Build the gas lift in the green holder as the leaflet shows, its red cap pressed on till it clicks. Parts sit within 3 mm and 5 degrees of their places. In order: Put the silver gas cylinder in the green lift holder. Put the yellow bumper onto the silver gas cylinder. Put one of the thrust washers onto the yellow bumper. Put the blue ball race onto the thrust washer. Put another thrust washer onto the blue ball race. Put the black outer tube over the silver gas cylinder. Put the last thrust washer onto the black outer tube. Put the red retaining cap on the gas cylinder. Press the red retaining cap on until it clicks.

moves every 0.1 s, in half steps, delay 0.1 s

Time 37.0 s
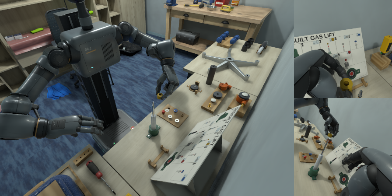C543 R434620339533591526593463510096t517487622i529606623m506607625r482607621e340623378 L507618379453580463435497576010t517472623i525435625m506456567r487459559e523620497

L493500495
hold
hold
hold
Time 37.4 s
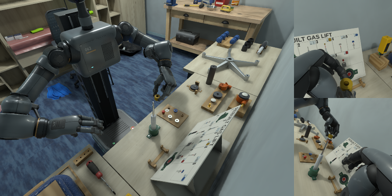C543 R434620339533591526593463510096t517487622i529606623m506607625r482607621e340623378 L506618379453580463435497576010t517472623i525435625m506456567r487459559e523620496

hold
L486504497499500497500
L474508495496500494500
L475512493496500494500
L482516496
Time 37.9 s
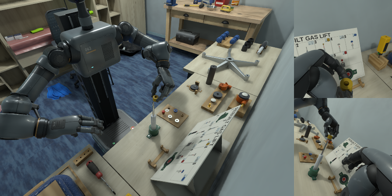C543 R434620339533591526593463510096t517487622i529606623m506607625r482607621e340623378 L502619378455581462435500576010t517472623i525435625m506456567r487459559e522622495

L491520497499500497500
L498524499
L500526500
L502526501e499504510
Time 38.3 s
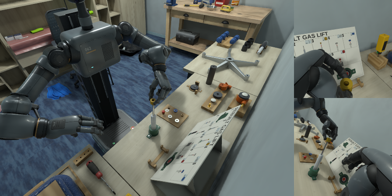C543 R434620339533591526593463510096t517487622i529606623m506607625r482607621e340623378 L501624377457581461435502576010t517472623i525435625m506456567r487459559e521624496

L500526500
L499532502
L500540500
L502546501
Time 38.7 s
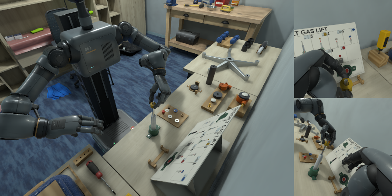C543 R434620339533591526592463510096t517487622i529606623m506607625r482607621e340623378 L501630377457581461435502576010t517472623i525435625m506456567r487459559e520627499

L500548500
L500548500
L500544500
L499540502
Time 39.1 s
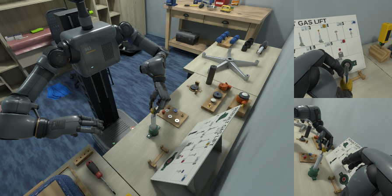C543 R434620339533591526592463510096t517487622i529606623m506607625r482607621e340623378 L501641377456581461435502576010t517472623i525435625m506456567r487459559e518631501

L500526500
hold
hold
hold
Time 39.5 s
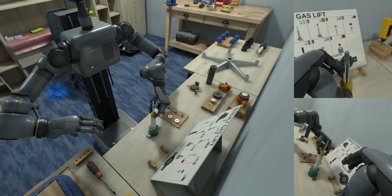C543 R434620339533591526592463510096t517487622i529606623m506607625r482607621e340623378 L501645377456581461435502576010t517472623i525435625m506456567r487459559e517632502

Lt501496499i500504499
Lt500506502i501493502m500500501r500500501
Lt500517502i502478502m500500503r500500502
Lt500531500i504464499m500500506r500501505
Lt501532498m500500506r500501505
Lr500501505
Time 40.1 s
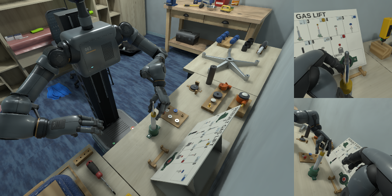C543 R434620339533591526592463510096t517487622i529606623m506607625r482607621e340623378 L501645377456581461435502576048t517495625i528406626m506456572r487459563e517632502

Lt500512497i501493498m500500502
hold
hold
hold
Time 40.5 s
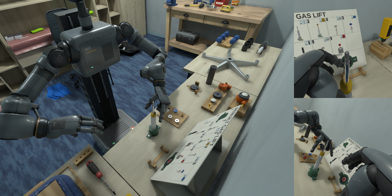C543 R434620339533591526592463510096t517487622i529606623m506607625r482607621e340623378 L501645377456581461435502576070t517512622i529396624m506456575r487460567e517632502

L521496514t500491502i499507501
L542494525t500485502i499513501
L551500535504504495500t500484498i499515498
L552510540508508488500t500488494i499513493
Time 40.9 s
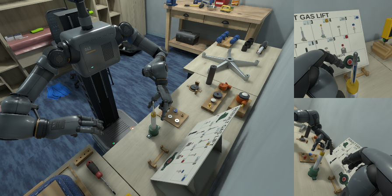C543 R434620339533591526592463510096t517487622i529606623m506607625r482607621e340623378 L506644381457582462436502577054t517502624i528406625m506456575r487460567e519630507

L542520538511512481500t500489487i499512486
L528528533512514477500t500489486i499511487e515472522
L521530531513516475500t500489491i499510492
L523530531514516473500t500492497i500505499
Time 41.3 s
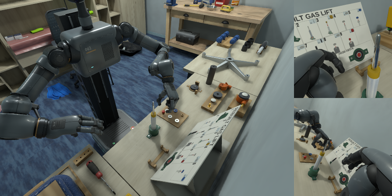C543 R434620339533591526592463510096t517487622i529606623m506607625r482607621e340623378 L515650389467590473444504582029t517485610i527423610m506456575r487460567e522624512

L523532531516516474500t500493498i499507498m500500499r500500499
L523532531516516474500t500499499i500502499m500500501r500499500
L521534531513516475500t500499499i500502499m500500501r500500501
L521534531513516475500t500494498i499508497m500500498r500500499
